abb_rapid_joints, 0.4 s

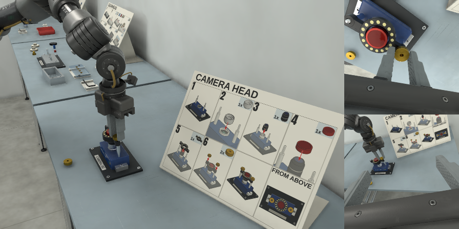R joints 54 75 -14 117 -56 20 -83, 512 -339 1173, 59 75 -30, 77 -64 -6, 110. L joints 115 -3 -129 68 -61 38 38, 617 68 938, 0 0 -100, 82 -57 0, 23. Torso joints 654. Camera 889 -715 1414, -13 88 -45, 99 15 0
T_ROB_R: MoveAbsJ [54.4,74.6,-14.3,117.4,-56.5,20.2,-82.5], vmax, fine, tool0;
T_ROB_R: g_MoveTo 110.0;
T_ROB_L: MoveAbsJ [114.8,-2.9,-129.2,68.0,-60.6,37.6,37.6], vmax, fine, tool0;
T_ROB_L: g_MoveTo 23.4;
Set_torso [654.5];

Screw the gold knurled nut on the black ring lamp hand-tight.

T_ROB_R: MoveAbsJ [54.2,74.7,-14.3,117.4,-56.4,20.2,-82.6], vmax, fine, tool0;
T_ROB_L: MoveAbsJ [115.0,-3.1,-129.8,68.2,-59.8,37.9,-16.6], vmax, fine, tool0;
T_ROB_L: g_MoveTo 0.0;
